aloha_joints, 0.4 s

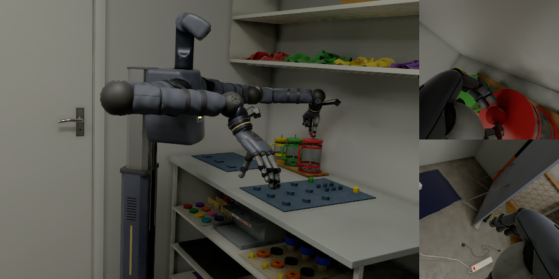R joints 68 101 -68 133 -121 72 -111, 399 -440 240, 0 0 -100, 87 -50 0, 96, tips 15 -12 123, 21 106 124, 4 106 125, -13 107 122, -28 104 102. L joints 80 58 -74 55 44 -95 93, 566 641 212, 1 0 -100, 17 -99 0, 31, tips 15 -24 124, 23 -69 125, 7 -70 125, -10 -41 65, -21 -39 59. Torso joints 723. Base. Camera 496 -1617 565, -20 96 -19, 98 21 5
[1.394, 1.007, -1.293, 0.954, 0.772, -1.664, 1.622, 0.32, 0.015, -0.024, 0.124, 0.023, -0.069, 0.125, 0.007, -0.070, 0.125, -0.010, -0.041, 0.065, -0.021, -0.039, 0.059, 1.188, 1.764, -1.184, 2.323, -2.105, 1.259, -1.941, 1.00, 0.015, -0.012, 0.123, 0.021, 0.106, 0.124, 0.004, 0.106, 0.125, -0.013, 0.107, 0.122, -0.028, 0.104, 0.102, 0.723, 0.000, 0.000, 0.000]

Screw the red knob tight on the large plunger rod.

[1.392, 1.004, -1.293, 0.950, 0.773, -1.663, 1.620, 0.32, 0.016, -0.024, 0.124, 0.023, -0.069, 0.125, 0.007, -0.070, 0.125, -0.010, -0.040, 0.066, -0.021, -0.040, 0.059, 1.188, 1.764, -1.184, 2.324, -2.106, 1.260, -1.941, 1.00, 0.015, -0.012, 0.123, 0.021, 0.106, 0.124, 0.004, 0.106, 0.125, -0.013, 0.107, 0.122, -0.028, 0.104, 0.102, 0.723, 0.000, 0.000, 0.000]
